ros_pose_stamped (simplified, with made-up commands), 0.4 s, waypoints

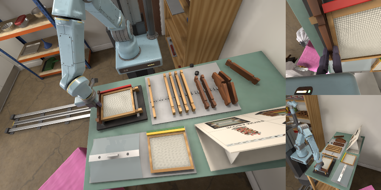R 496 -162 90, 1 0 -100, -5 100 0, 11. Base. Camera 821 139 650, -51 -11 -86, 11 98 -19
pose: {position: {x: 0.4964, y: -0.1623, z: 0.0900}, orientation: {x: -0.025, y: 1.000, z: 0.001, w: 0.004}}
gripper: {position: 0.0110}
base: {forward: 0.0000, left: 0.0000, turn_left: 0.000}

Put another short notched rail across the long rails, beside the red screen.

pose: {position: {x: 0.4960, y: -0.1621, z: 0.0904}, orientation: {x: -0.029, y: 1.000, z: 0.002, w: 0.004}}
gripper: {position: 0.0260}
base: {forward: 0.0000, left: -0.0007, turn_left: 0.000}
